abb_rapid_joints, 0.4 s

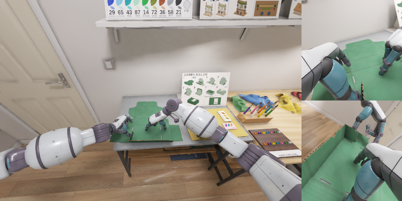R joints 48 35 -48 94 77 -70 -49, 604 -75 818, -4 1 -100, 5 100 1, 83, tips 22 -13 151, 22 126 154, 9 54 93. L joints 58 56 -79 117 13 -42 90, 602 106 857, 11 -41 -90, -99 4 -14, 58, tips 20 -5 154, 22 -111 155, 8 -54 93. Torso joints 539. Base. Camera 147 -6 1523, 74 -6 -67, -8 -100 0
T_ROB_R: MoveAbsJ [48.0,34.9,-48.3,94.3,76.8,-70.3,-49.2], vmax, fine, tool0;
T_ROB_R: g_MoveTo 82.9;
T_ROB_R: Set_thumb [21.5,-13.3,150.9];
T_ROB_R: Set_index [21.8,125.8,153.6];
T_ROB_R: Set_middle [8.5,54.2,93.1];
T_ROB_L: MoveAbsJ [58.3,55.7,-78.9,117.2,13.0,-41.9,90.3], vmax, fine, tool0;
T_ROB_L: g_MoveTo 57.6;
T_ROB_L: Set_thumb [20.0,-4.6,153.6];
T_ROB_L: Set_index [21.5,-111.3,154.7];
T_ROB_L: Set_middle [8.4,-54.0,93.3];
Set_torso [538.7];
Set_base [0.0,0.0,0.0];

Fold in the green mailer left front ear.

T_ROB_R: MoveAbsJ [47.9,34.7,-48.9,93.4,76.5,-70.5,-50.1], vmax, fine, tool0;
T_ROB_R: g_MoveTo 68.2;
T_ROB_R: Set_thumb [20.5,-8.4,151.8];
T_ROB_R: Set_index [24.3,112.0,157.1];
T_ROB_R: Set_middle [8.6,54.1,93.5];
T_ROB_L: MoveAbsJ [64.6,50.6,-83.8,113.5,27.3,-44.7,83.9], vmax, fine, tool0;
T_ROB_L: g_MoveTo 56.3;
T_ROB_L: Set_thumb [22.2,-5.6,153.4];
T_ROB_L: Set_index [21.5,-111.5,154.7];
T_ROB_L: Set_middle [8.5,-54.0,93.4];
Set_torso [537.8];
